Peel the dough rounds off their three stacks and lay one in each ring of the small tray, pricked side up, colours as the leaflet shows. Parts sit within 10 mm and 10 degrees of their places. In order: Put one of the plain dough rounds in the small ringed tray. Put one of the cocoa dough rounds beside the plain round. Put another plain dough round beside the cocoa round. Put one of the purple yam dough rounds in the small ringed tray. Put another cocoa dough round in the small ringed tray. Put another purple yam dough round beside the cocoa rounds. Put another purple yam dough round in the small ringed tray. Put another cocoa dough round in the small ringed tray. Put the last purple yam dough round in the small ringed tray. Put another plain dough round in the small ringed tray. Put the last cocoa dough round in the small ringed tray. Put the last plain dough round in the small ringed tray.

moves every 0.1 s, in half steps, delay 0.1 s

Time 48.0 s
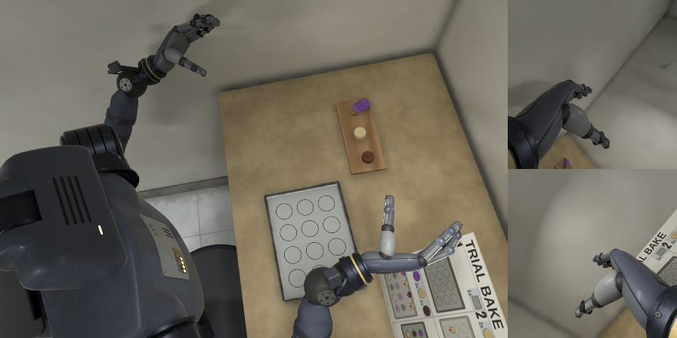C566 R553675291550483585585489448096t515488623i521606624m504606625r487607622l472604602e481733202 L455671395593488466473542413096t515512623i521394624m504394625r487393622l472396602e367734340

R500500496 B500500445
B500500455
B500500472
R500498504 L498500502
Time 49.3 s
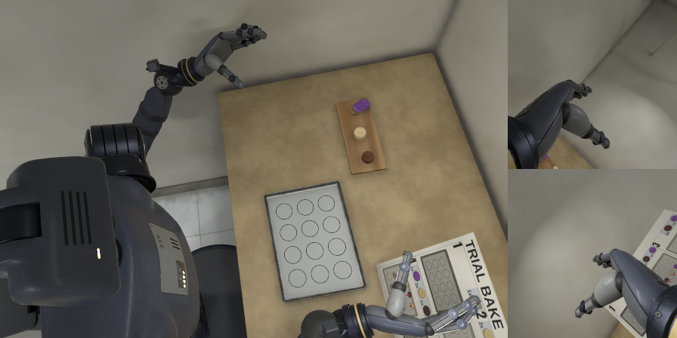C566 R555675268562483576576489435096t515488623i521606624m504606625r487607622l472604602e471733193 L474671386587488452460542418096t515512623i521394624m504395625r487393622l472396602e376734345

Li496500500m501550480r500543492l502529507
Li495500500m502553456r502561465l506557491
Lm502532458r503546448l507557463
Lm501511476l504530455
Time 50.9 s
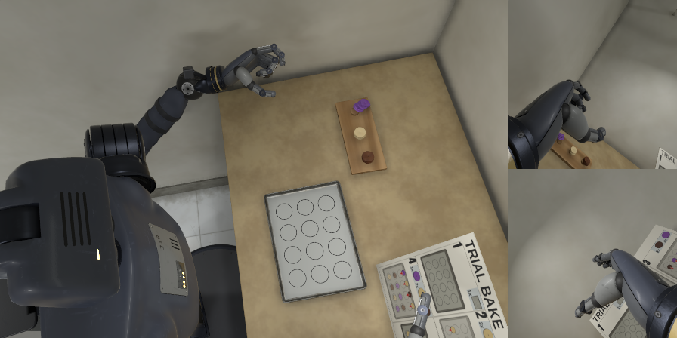C566 R560675250562483576576489436096t515488623i521606624m504606625r487607622l472604602e467726176 L493692385586517451448535422035t516489618i516422608m506457574r490460566l478461560e376730357

L556568496511500535500t500491501i501508497m500500498r500500498l500500498
L556568496511498535500t499503501i500500499m500499500r499500500l501500500
R500500498 L556570496511498535500t499500494i500500498m500500501r500500501
L556570496509500535500t500501492i499496500m500500501r500500501l500500501
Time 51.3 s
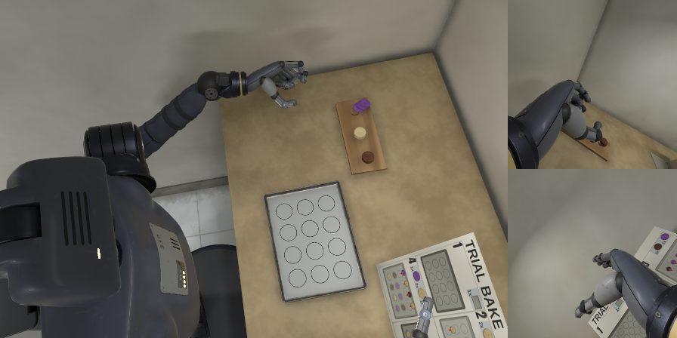C566 R560675249563483576576489435096t515488623i521606624m504606625r487607622l472604602e467726176 L506709384578542454441527424030t515485613i516424607m506456574r490460566l479461560e386732362

L556570496509500535500i500498500
L556570496511500535500t501500497
L557570494511500535500t500500498
L557568494511500535500t500500499
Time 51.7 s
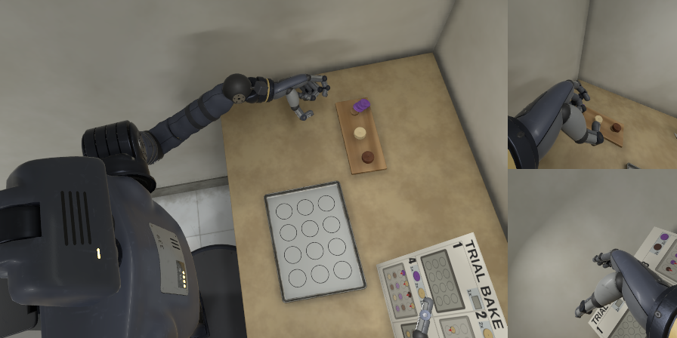C566 R560675249563483576576489435096t515488623i521606624m504606625r487607622l472604602e467726176 L518725383564564457435516426030t516484607i516422607m506456575r490460566l478461560e400733367

L556568496511500535500
L558568496511500535500
L559566494512500533500
L555560494508498527500
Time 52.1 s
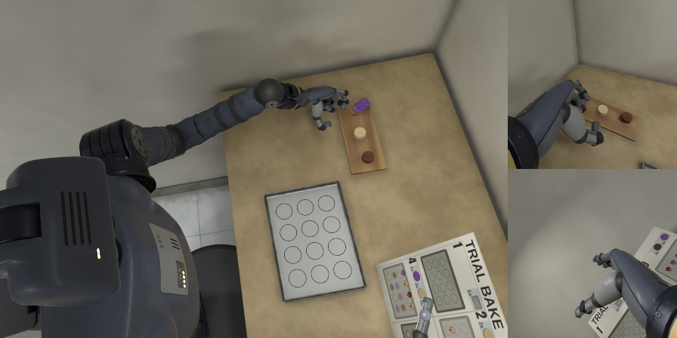C566 R560675249563483576576489435096t515488623i521606624m504606625r487607622l472604602e467726176 L530741382544582463432504427030t516484607i516422607m506456575r490460566l478461560e417732370

L551554494507498519500
L542546495503500510500
L534538497502500504500
L524526500
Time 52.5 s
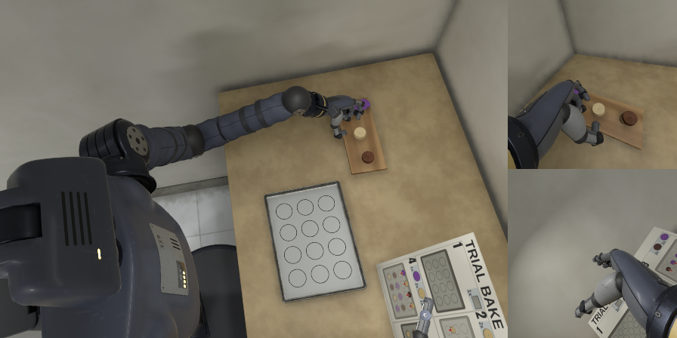C566 R560675249563483576576489435096t515488623i521606624m504606625r487607622l472604602e467726176 L538751381536586465432499427030t516484607i516422607m506456575r490460566l478461560e426732368

L516516499
L508508499
hold
hold
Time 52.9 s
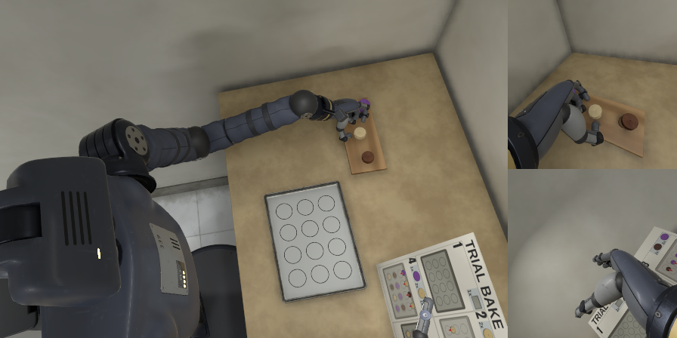C566 R560675249563483576576489435096t515488623i521606624m504606625r487607622l472604602e467726176 L542754381536587466432500427030t516484607i516422607m506456575r490460566l478461560e429732367

L510514501498500498500t500498499i500502500
L520528501496500498500t500495499i500505500
L518528501496500496500
L510520501t501496500i501505500
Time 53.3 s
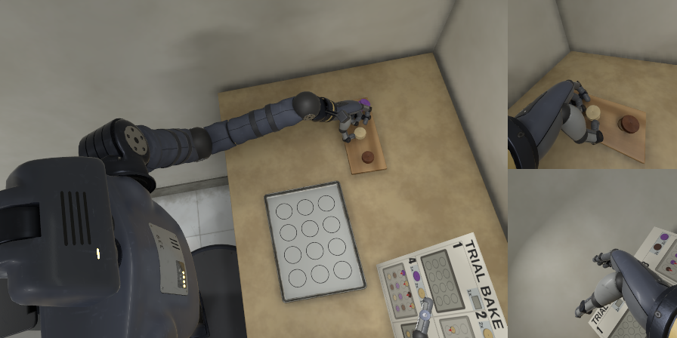C566 R560675249563483576576489435096t515488623i521606624m504606625r487607622l472604602e467726176 L545759382538585464432500427024t516480606i516426607m506456575r490460566l478461560e431732366

L502512500t501497500i501505500
Li501505500
Lt500498500i500505500
L500500500t500497500i500504500
